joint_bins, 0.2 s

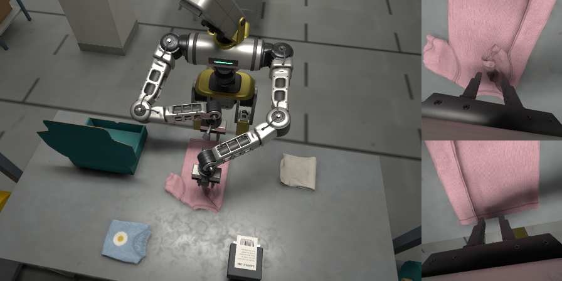R joints 63 19 -92 122 63 -94 102, 263 -15 54, 0 0 -100, 0 -100 0, 30. L joints 83 5 -100 65 89 -75 -120, 501 -12 67, 0 -4 -100, 1 100 -4, 44. Torso joints 427. Base. Camera 1004 83 1207, -53 -8 -84, -15 99 0

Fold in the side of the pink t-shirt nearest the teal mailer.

134 132 136 136 138 121 129 71 129 135 131 134 130 129 126 102 128 128 128 128
